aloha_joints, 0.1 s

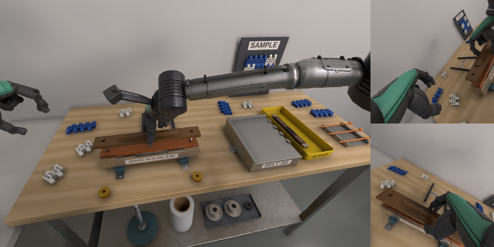R joints 114 33 -108 111 62 -61 93, 517 3 964, -1 22 -98, 100 -1 -1, 34, tips 15 22 124, 24 71 125, 6 71 125, -10 42 57, -20 38 54. L joints 131 85 -119 116 94 -36 1, 533 271 1047, 30 -18 -94, -81 47 -35, 50, tips 15 -14 124, 24 -79 125, 6 -80 126, -10 -40 66, -21 -39 59. Torso joints 238. Base. Head -12 31. Camera 147 -18 1301, 76 -17 -63, -20 -98 3
[2.295, 1.476, -2.074, 2.024, 1.640, -0.622, 0.019, 0.52, 0.015, -0.014, 0.124, 0.024, -0.079, 0.125, 0.006, -0.080, 0.126, -0.010, -0.040, 0.066, -0.021, -0.039, 0.059, 1.984, 0.571, -1.877, 1.932, 1.089, -1.065, 1.631, 0.35, 0.015, 0.022, 0.124, 0.024, 0.071, 0.125, 0.006, 0.071, 0.125, -0.010, 0.042, 0.057, -0.020, 0.038, 0.054, 0.238, 0.000, 0.000, 0.000, -0.202, 0.549]

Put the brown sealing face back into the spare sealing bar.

[2.295, 1.477, -2.074, 2.025, 1.639, -0.622, 0.020, 0.52, 0.015, -0.014, 0.124, 0.024, -0.079, 0.125, 0.006, -0.080, 0.125, -0.010, -0.040, 0.065, -0.021, -0.039, 0.059, 1.981, 0.575, -1.878, 1.933, 1.088, -1.061, 1.625, 0.20, 0.019, 0.058, 0.111, 0.022, 0.052, 0.120, 0.005, 0.052, 0.118, -0.010, 0.041, 0.056, -0.020, 0.039, 0.054, 0.238, 0.000, 0.000, 0.000, -0.201, 0.549]
